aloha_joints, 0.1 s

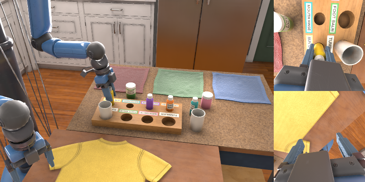R joints -12 18 86 0 -104 12, 533 -123 908, 0 0 -100, 0 -100 0, 94. L joints 17 -20 121 -3 -88 13, 345 309 878, 19 11 -97, 50 -87 0, 31. Torso joints 761. Base. Camera 1111 -221 1541, -61 55 -57, 67 74 -1
[0.300, -0.342, 2.107, -0.051, -1.544, 0.219, 0.33, -0.201, 0.308, 1.504, 0.000, -1.813, 0.201, 1.00, 0.761, 0.000, 0.000, 0.000]

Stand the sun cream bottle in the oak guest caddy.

[0.300, -0.343, 2.090, -0.051, -1.526, 0.220, 0.30, -0.201, 0.308, 1.504, 0.000, -1.813, 0.201, 1.00, 0.761, 0.000, 0.000, -0.001]
